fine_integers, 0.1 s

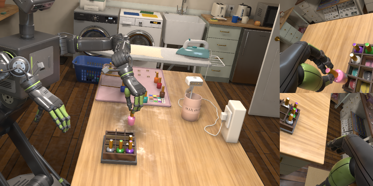R 387 -313 1058, 0 0 -100, 99 15 0, 96, tips 15 -12 123, 21 106 124, 4 106 125, -13 107 122, -28 104 102. L 561 11 1021, 6 -3 -100, -92 38 -7, 7, tips 15 -36 124, 24 -59 126, 6 -56 124, -10 -43 56, -22 -42 51. Base. Camera 969 -1081 1626, -30 86 -41, 92 38 11
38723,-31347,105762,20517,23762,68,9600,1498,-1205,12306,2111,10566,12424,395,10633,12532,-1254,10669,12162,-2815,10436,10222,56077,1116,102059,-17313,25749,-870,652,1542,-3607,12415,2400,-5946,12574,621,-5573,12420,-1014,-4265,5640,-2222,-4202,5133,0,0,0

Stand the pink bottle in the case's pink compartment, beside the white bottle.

38701,-31357,105706,20518,23761,67,9600,1492,-1200,12307,2112,10562,12425,393,10631,12533,-1256,10666,12164,-2816,10434,10224,55952,-3792,101968,-17309,25741,-936,0,1699,-4265,12216,2278,-5254,12367,628,-5500,12400,-1016,-4266,5682,-2187,-4198,5151,-17,13,1
